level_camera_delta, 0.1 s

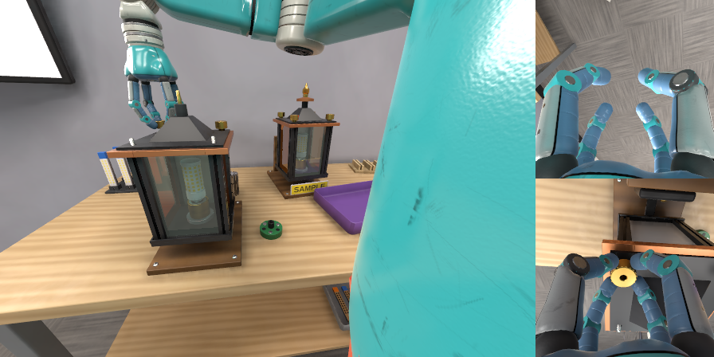R -220 44 391, 0 100 0, 83 0 -56, 22, tips 0 -17 123, 17 0 123, 0 18 124, -20 0 124. L -344 -20 -261, -1 100 -2, 60 -1 -80, 41, tips 0 27 124, 27 0 123, 0 -28 123, -27 0 123. Base. Head -57 24. Camera 1074, 0 41 91, 100 0 0

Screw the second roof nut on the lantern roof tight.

R500500501500529500499t500499500i495500500m500500499r499500499 L500500500i500500500m500499500r500500500 B500500500 E501500
